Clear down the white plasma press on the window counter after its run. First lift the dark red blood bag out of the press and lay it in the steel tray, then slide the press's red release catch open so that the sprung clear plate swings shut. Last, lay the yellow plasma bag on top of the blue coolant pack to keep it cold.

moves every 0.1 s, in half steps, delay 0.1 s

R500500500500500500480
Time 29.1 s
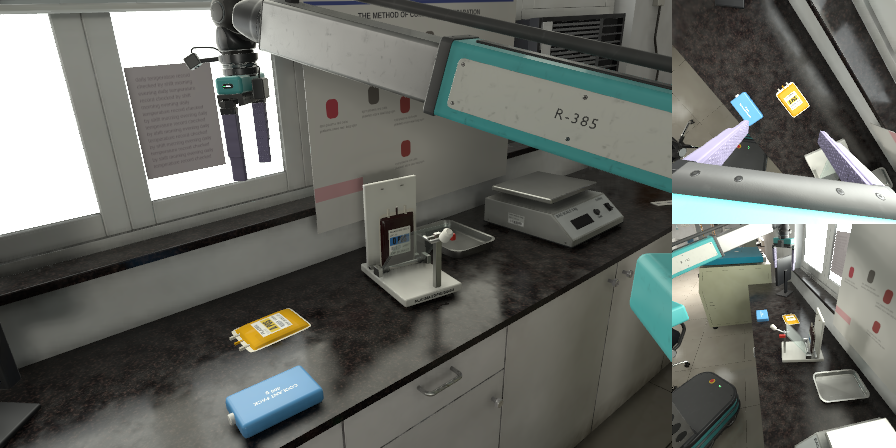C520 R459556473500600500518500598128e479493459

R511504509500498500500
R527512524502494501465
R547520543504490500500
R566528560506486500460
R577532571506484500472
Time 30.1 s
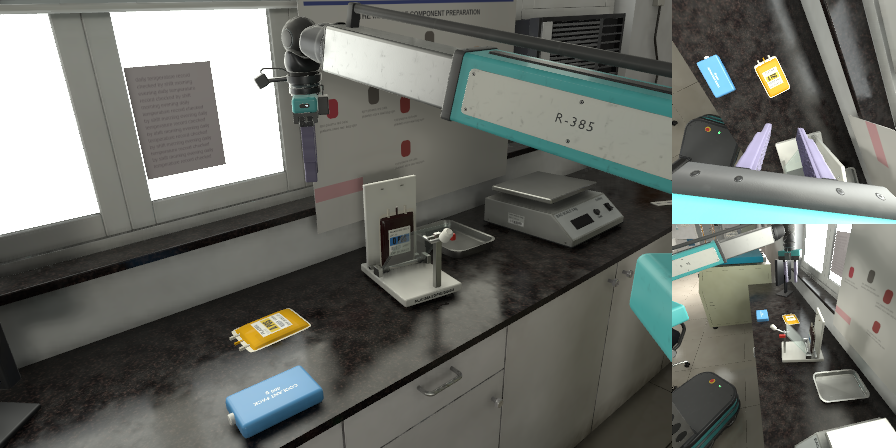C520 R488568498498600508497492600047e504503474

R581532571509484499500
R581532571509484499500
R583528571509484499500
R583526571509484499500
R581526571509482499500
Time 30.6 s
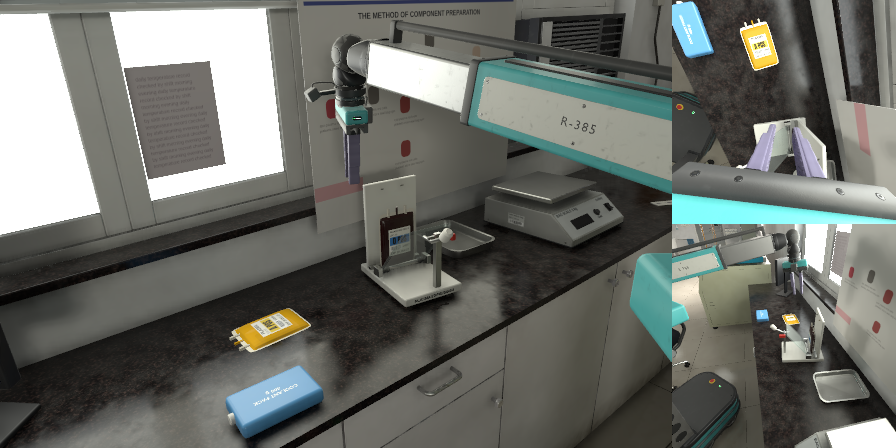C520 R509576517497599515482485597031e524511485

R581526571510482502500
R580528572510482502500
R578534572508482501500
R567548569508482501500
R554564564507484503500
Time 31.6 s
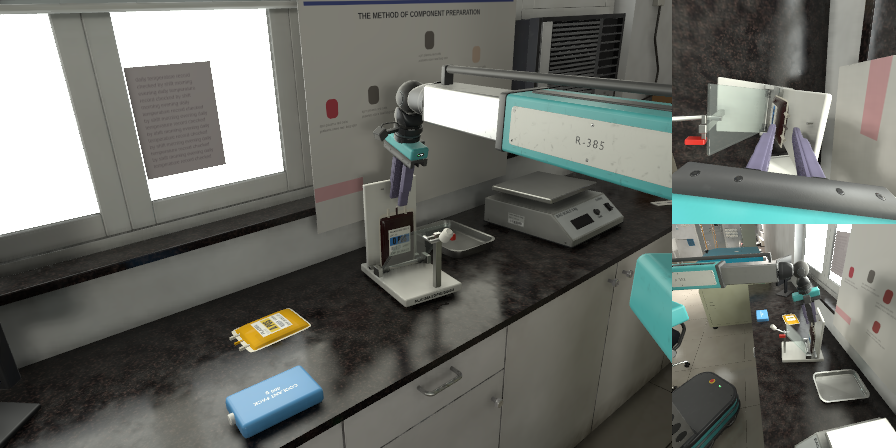C520 R537601545489597523461474588031e554534506

R498504499
hold
hold
R500504500
R499524502
R498546504
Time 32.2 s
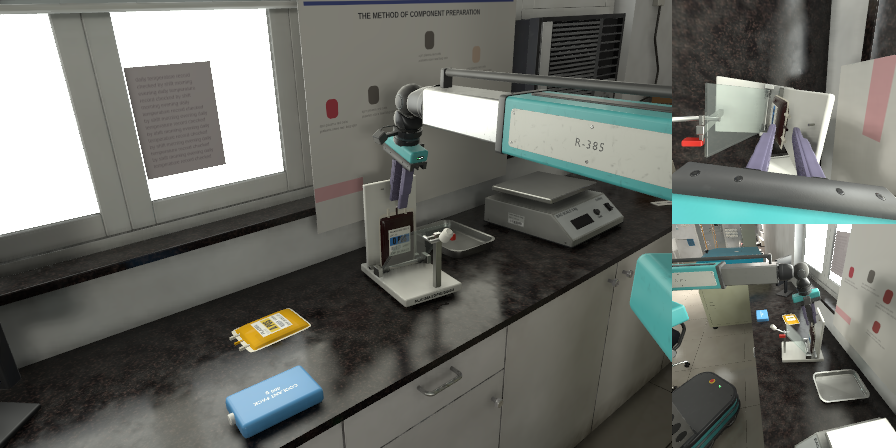C520 R537602545490597524460474588031e554536506

R498562506
R495564507
R497552503
R499534502
R499516502
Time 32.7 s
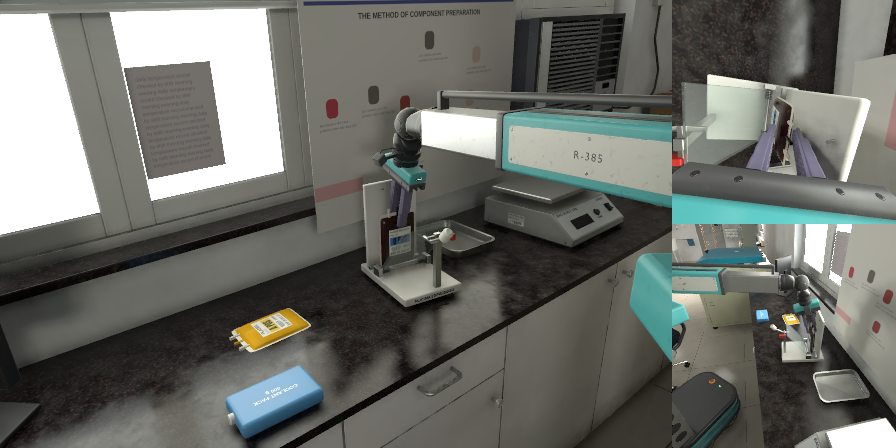C520 R536617546490597524460474588031e553548507

hold
hold
R500500500500500500480
hold
R500500500
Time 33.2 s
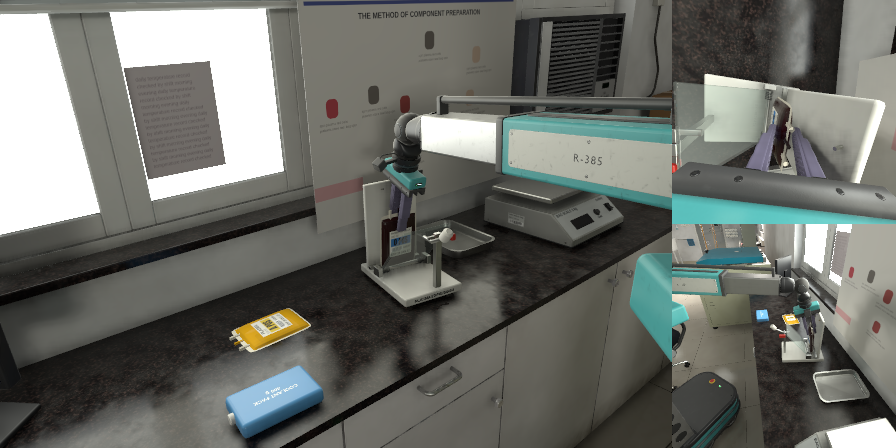C520 R536619547490597524460474588031e553550507

hold
hold
hold
R500498500
hold
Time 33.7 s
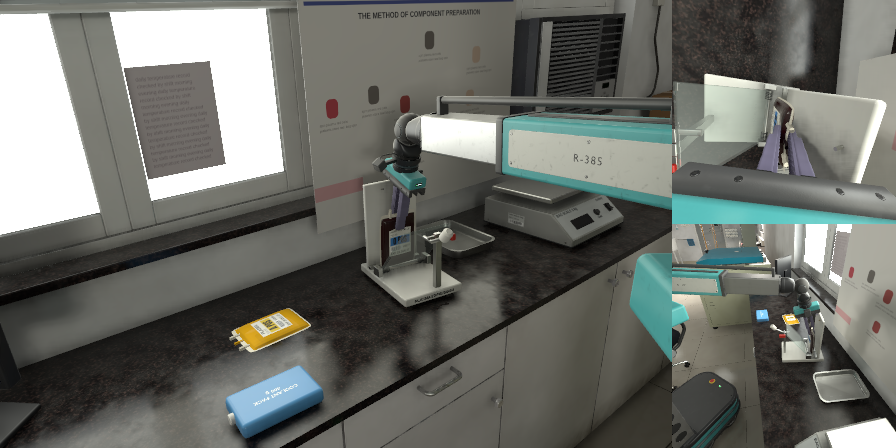C520 R536619547490597524460474588013e553550507

hold
hold
hold
hold
R502480496500500500496
R505458493
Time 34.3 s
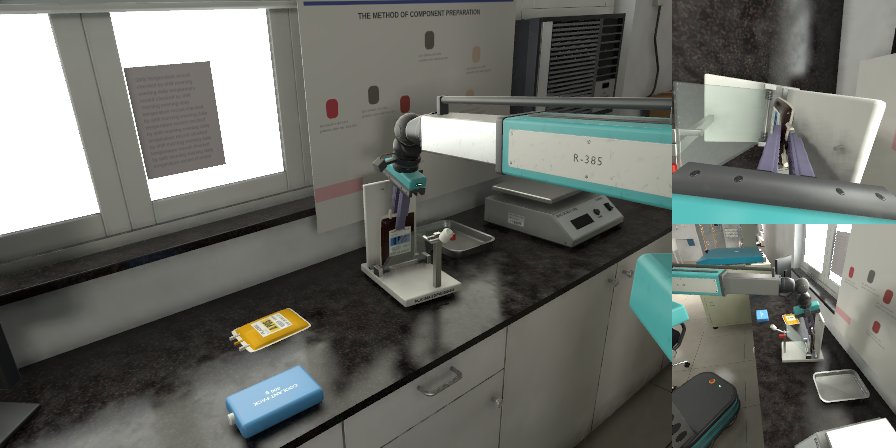C520 R536619547490597524460474588013e553550507

R517436485501500498500
R537422479502500494500
R563428483504500491500
R587444495504500486500
R597464521504498486497
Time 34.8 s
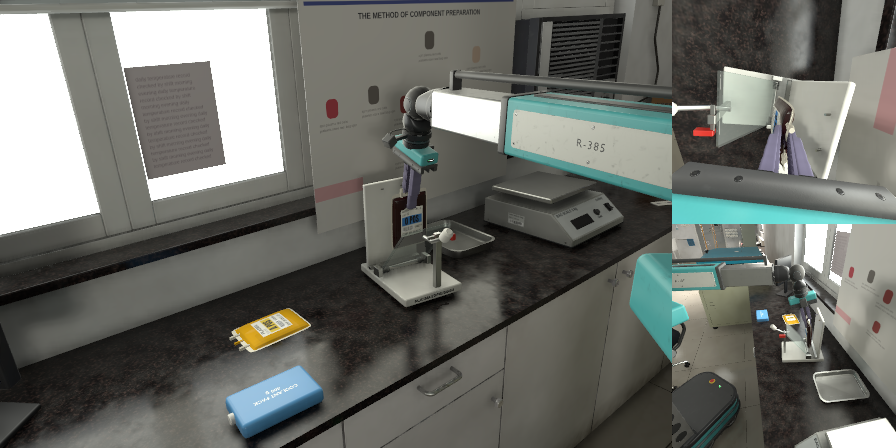C520 R546602543494597525459474588011e558537502

R596480546505496489500
R585494566505496493500
R574504578504496495500
R561512588504496500497
R549516596507496503500
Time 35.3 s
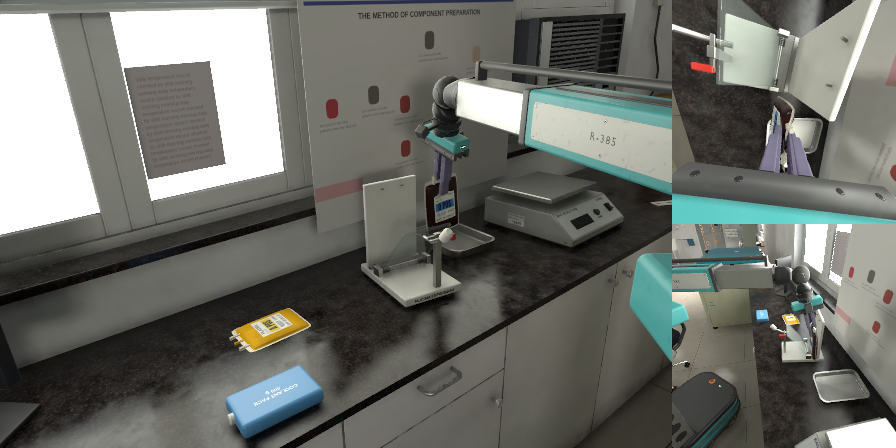C520 R569600558500596528454475585008e574533512

R536518600510496508500
R527518602511494511500
R520518604512494514500
R514516608513494516500
R507516607514496519500
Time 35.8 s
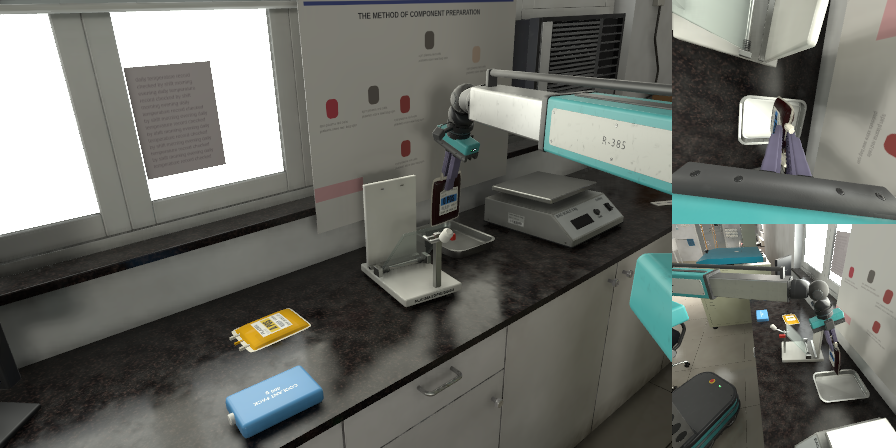C520 R577605585490593535453464581008e587539533

R504516604513496521500
R504520584510498517500
R501524561508498512500
R500522532506500507500
R500516511
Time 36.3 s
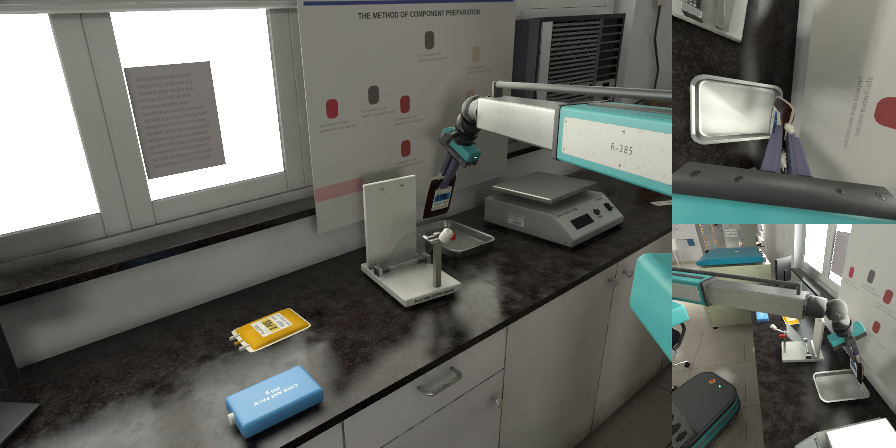C520 R578611607476587542457451576008e597548552

hold
hold
hold
hold
R498498499502500501500
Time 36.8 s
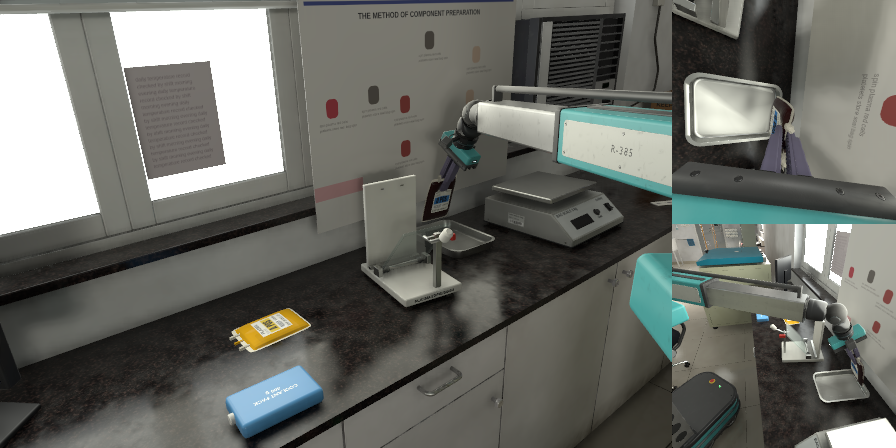C520 R578613607476587543458450576008e598551552

hold
hold
hold
hold
hold
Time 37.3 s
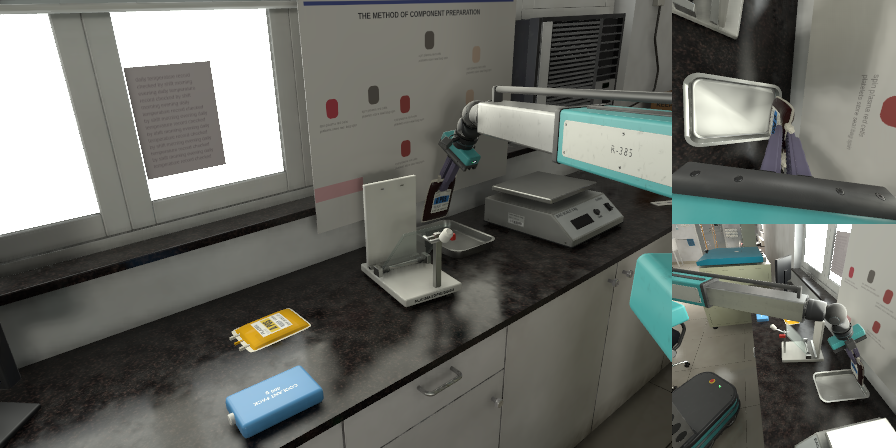C520 R578613607475586544458450575008e598551552

hold
hold
hold
hold
hold
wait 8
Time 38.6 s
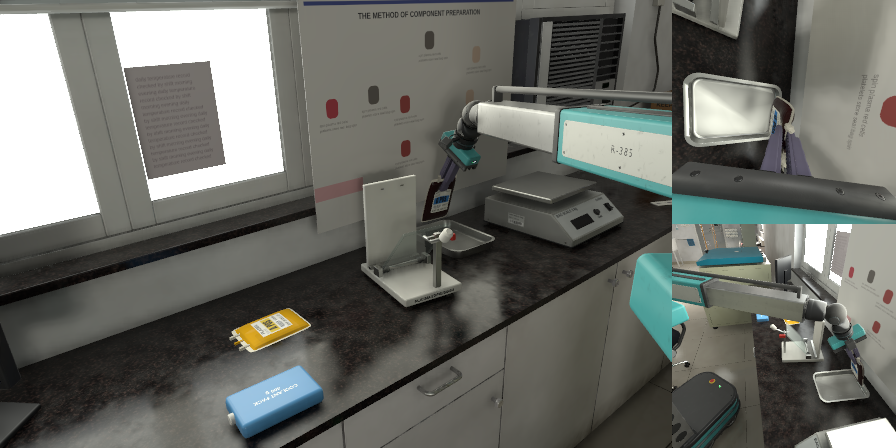C520 R578613607475586544458450575008e598551552

hold
hold
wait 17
R501498498500500500497
hold
hold
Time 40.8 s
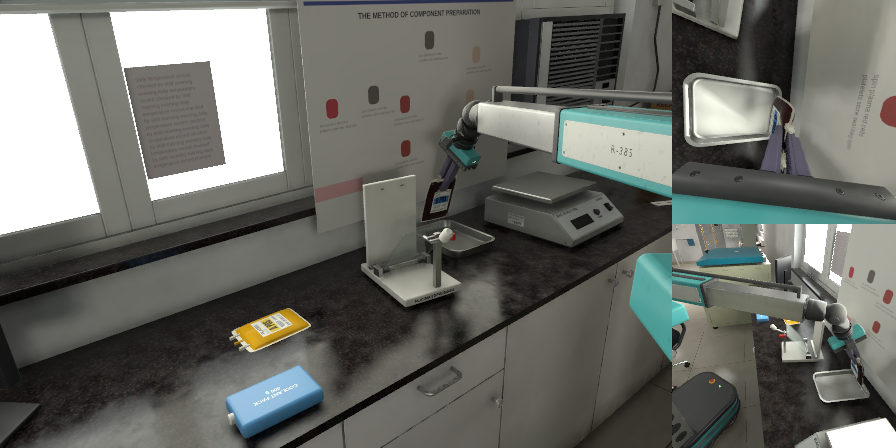C520 R578613607475587544458450576008e598551552

R500496500
hold
R500498500
R501514498504500502505
R503532497506500502500
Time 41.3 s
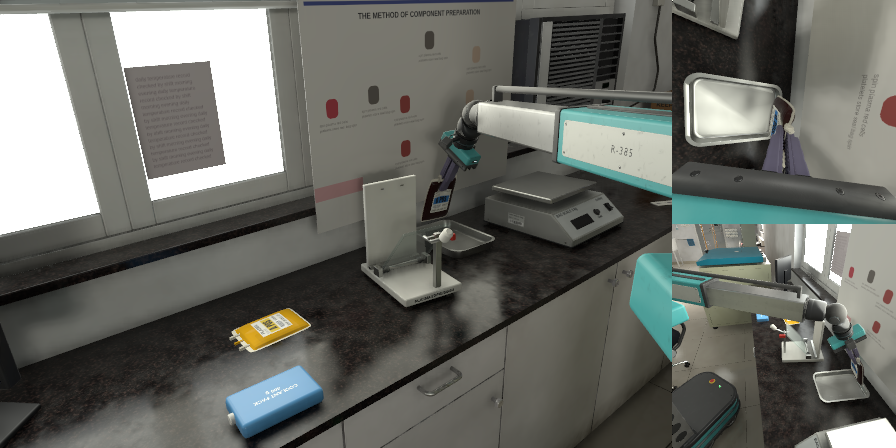C520 R578613607475587544458450576005e598551552

R506550492510500506500
R509562484516500509500
R515560474520500510500
R522554464521500511500
R526546454521500513500
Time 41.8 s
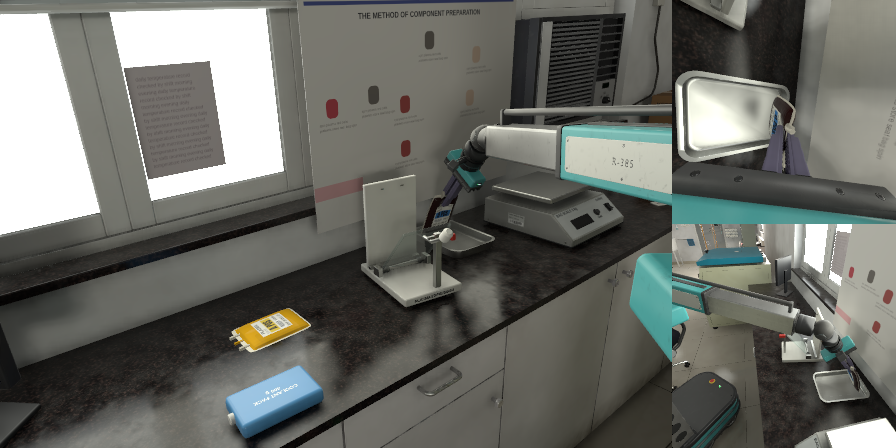C520 R580626604471580552461440570005e602567543

R527544451519500512500
R525548456518500510500
R522556462516500509500
R517556470512500507500
R512552477508500506500
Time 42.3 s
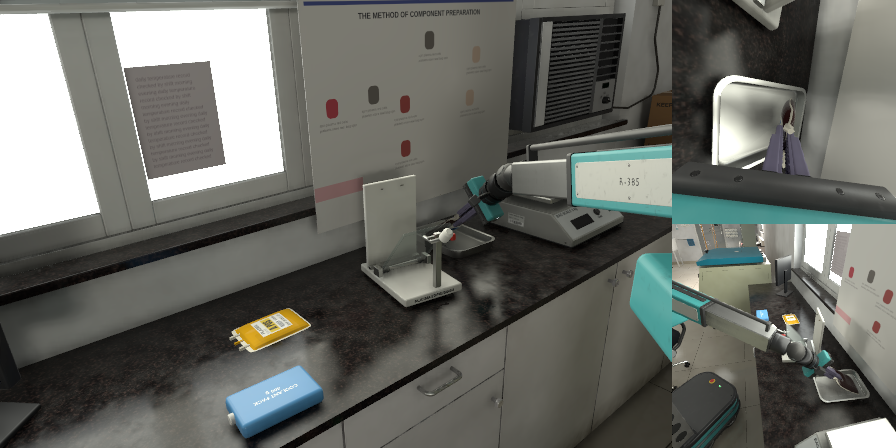C520 R587639593463566565468425558005e613586523

R508540486506500502500
R506528492504500502525
R502514496
hold
hold
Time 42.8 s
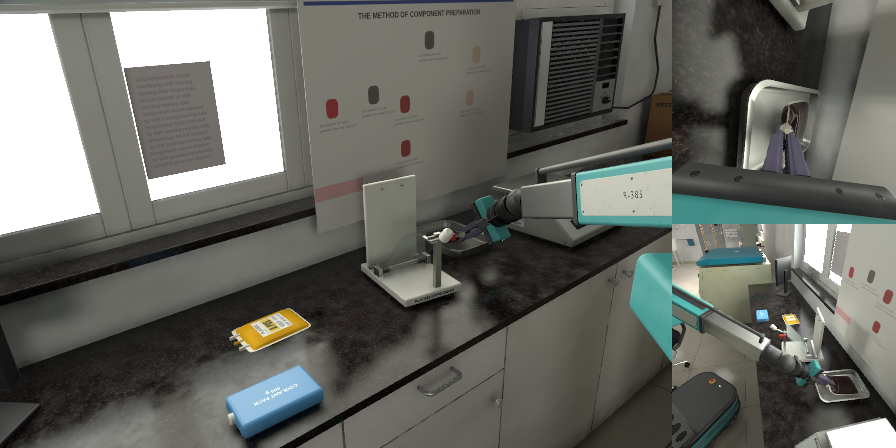C520 R589649589461561569470421553005e616597517

R500500500
hold
hold
hold
hold
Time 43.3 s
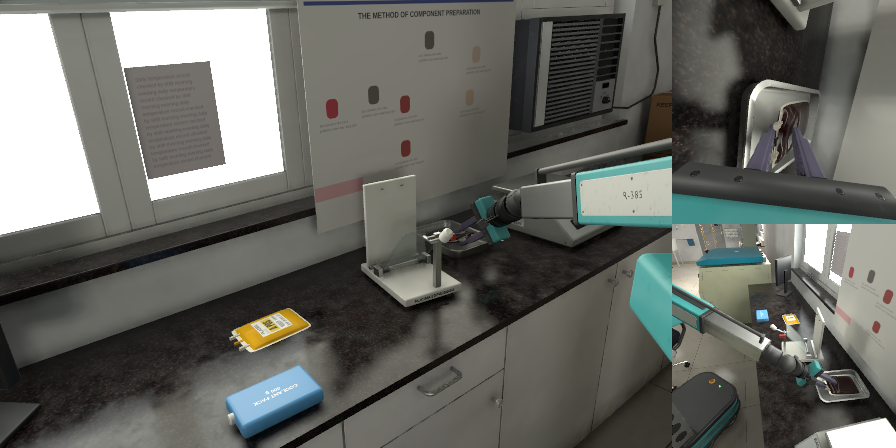C520 R589649589461561569470421554030e616597517

hold
hold
R509488484
R517476470
R522468457
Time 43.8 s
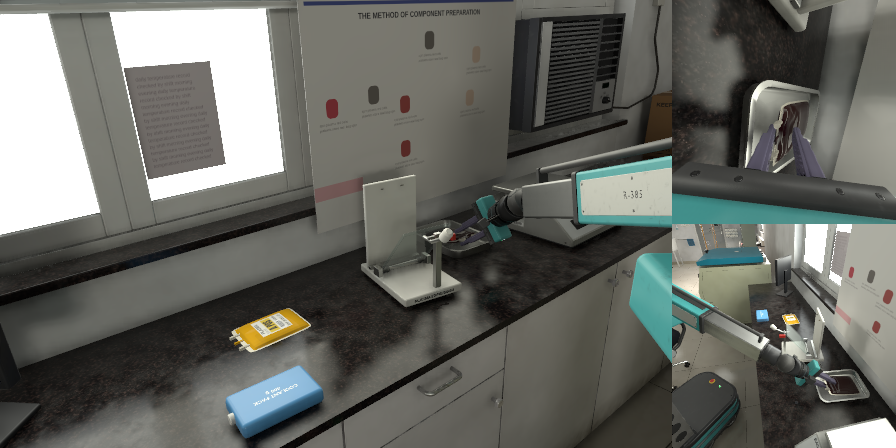C520 R590647587462562569470421554030e616597516

R524464454
R531456441495504502500
R533448431490508504500
R521454433482516506500
R509462443475522507500
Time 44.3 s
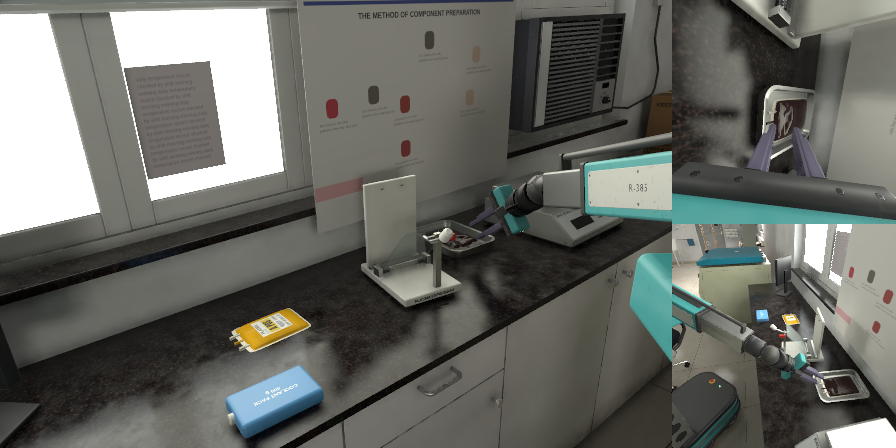C520 R597636572463564567474423559030e622586503

R500466452472526510500
R498468454472526510497
R494470452472526510500
R492468451472528510496
R490468450474528511500
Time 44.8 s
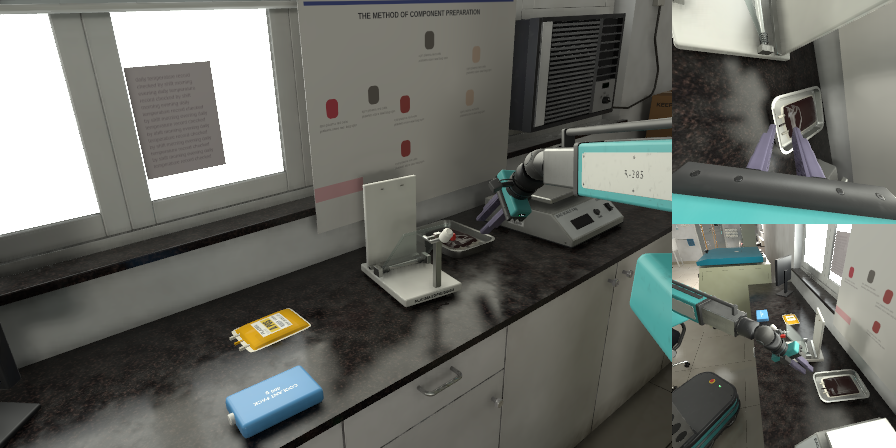C520 R597627559472577557496439579030e617570494

R488464450476530512500
R485464448476530510500
R481464447477530508500
R479464446478532506500
R479464446476534505500
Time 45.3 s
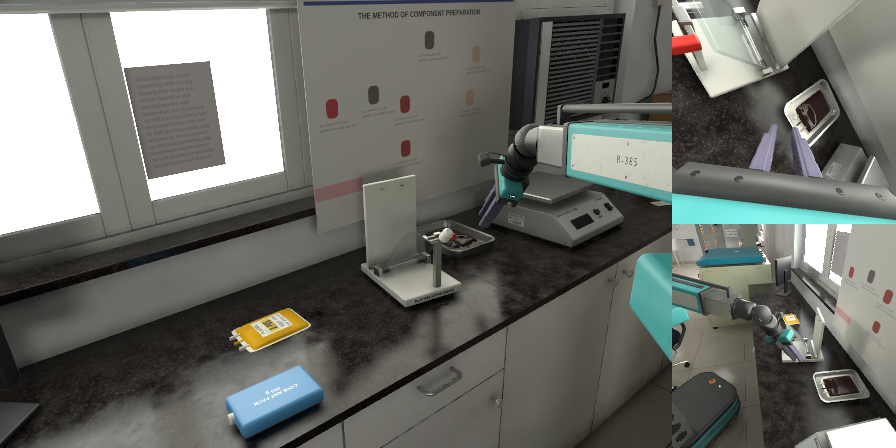C520 R593618545479586547524458588026e610556488

R475464446477534503500
R472466447480534502500
R470468448480532500500
R469468450478532500500
R467472454478534500500
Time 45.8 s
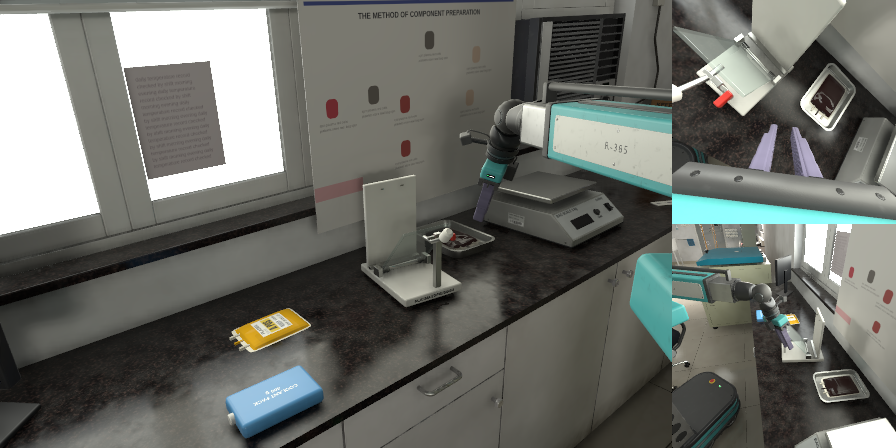C520 R586609531490593534551475582026e598544482

R464474457479534498500
R463478459479534498500
R460480460478534500500
R460484462480534500500
R457486463480534500500
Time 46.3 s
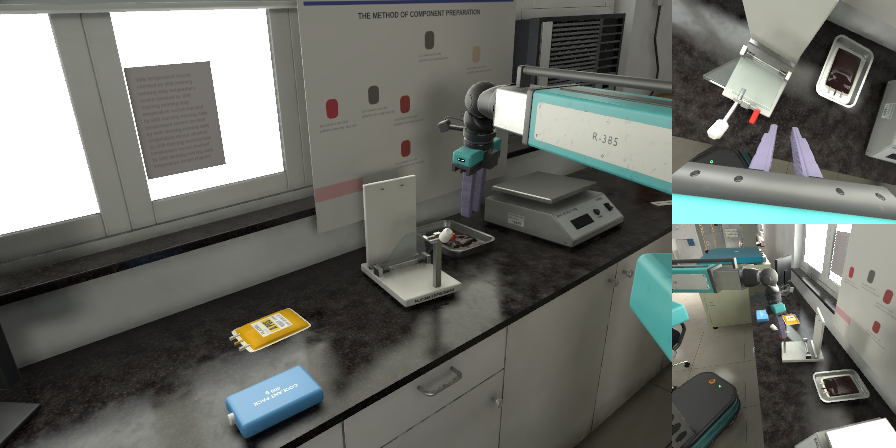C520 R576603520499598518575489566026e585535483

R456492464480534502500
R457502469480532502500
R464520476484526502500
R471532481488520504500
R485530489
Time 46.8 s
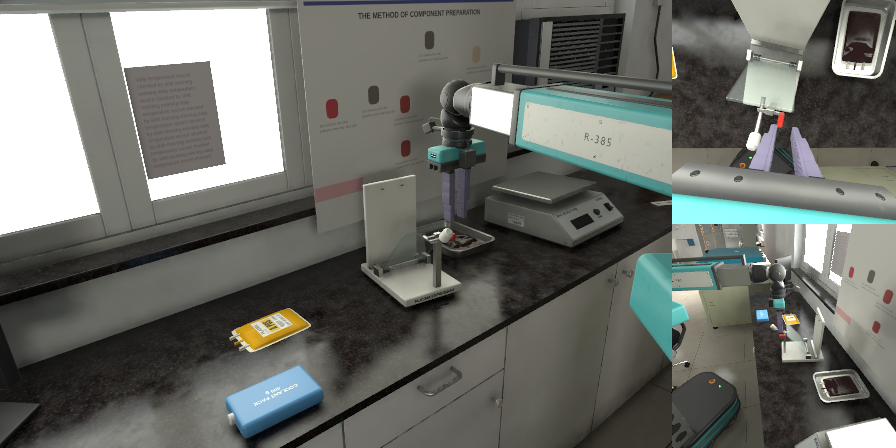C520 R566604512501600502590498543026e574534486

R494520498497504501500
R500512500
hold
hold
hold
R500512500
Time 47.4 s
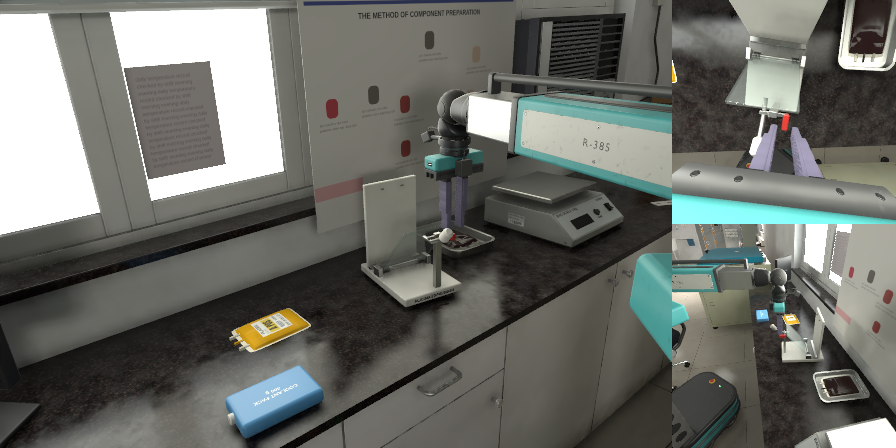C520 R565608511500600500592500540026e573538487

R500526500
R501534503
R501534503
R500526500
R500516500
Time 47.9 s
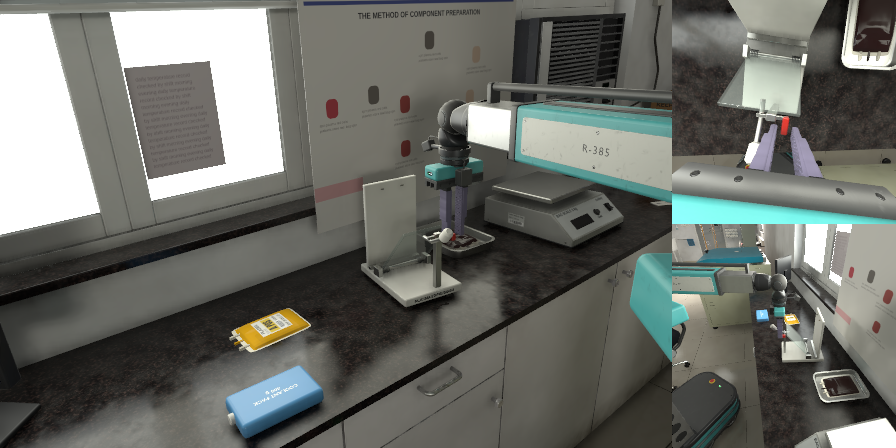C520 R565614511500600500591500540026e573543487

R500508500
hold
hold
R500500500500498500481
hold
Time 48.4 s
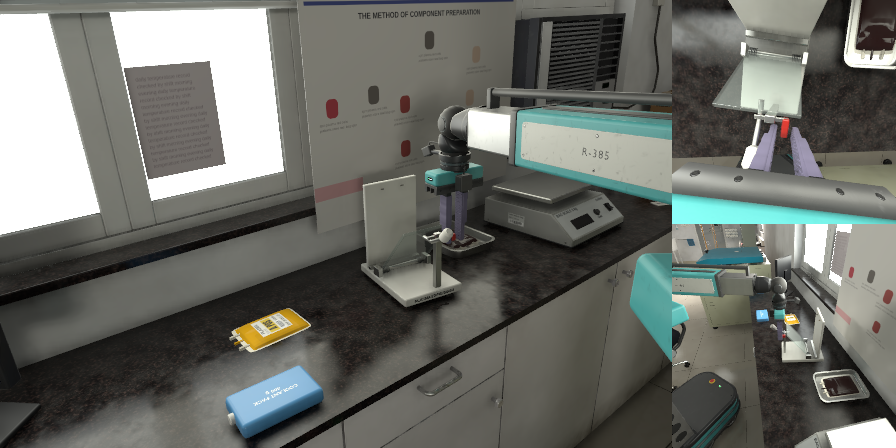C520 R565616511500600500591500540026e573545487

R500500500500500500500
hold
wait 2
R500502500
R500506500
R504508502
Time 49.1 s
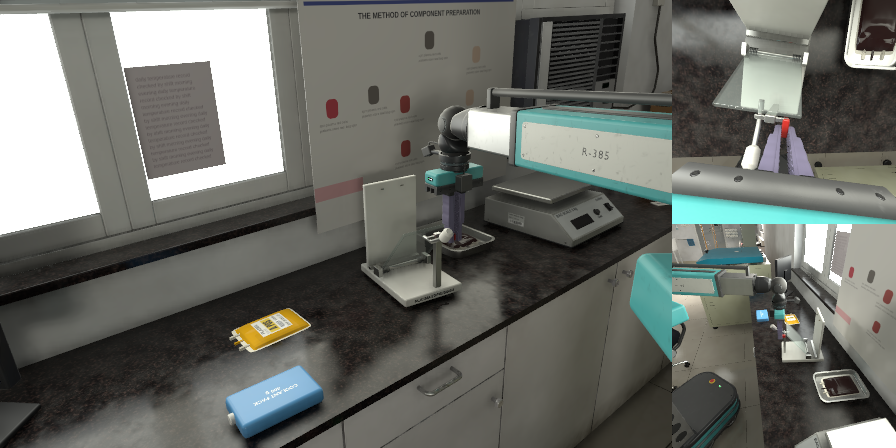C520 R565616511500600500591500541011e573545487

R509510504
R515510506
R522510509
R523510512
R524510510
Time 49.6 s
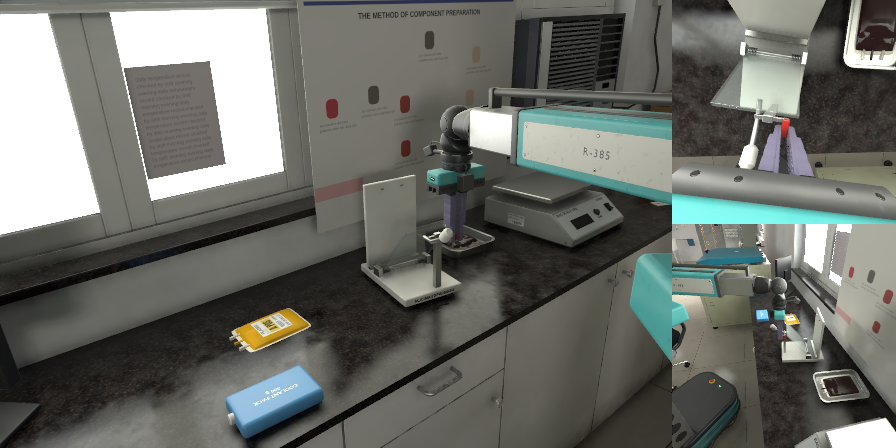C520 R566616512499600500591501541012e575546488

R520510508
R515510506
R513510505
hold
hold
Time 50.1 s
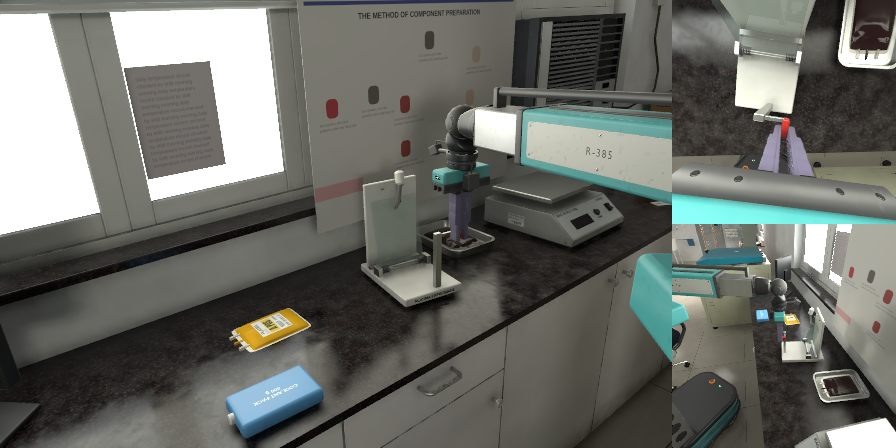C520 R569616513499600500591501541012e577546489

R506504502
R502502501501500498514
R502500501
hold
hold
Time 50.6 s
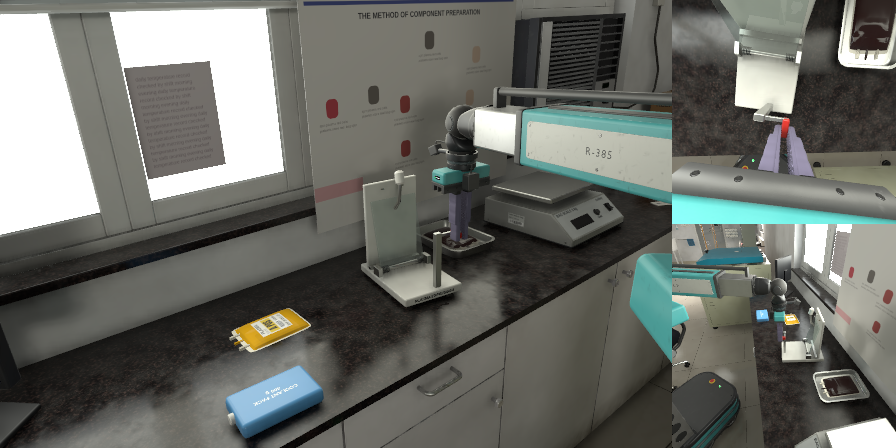C520 R569616513499600500591500541013e577545489

hold
hold
R498496499
R500476500
R494452500500502500500
R466440494500512500500
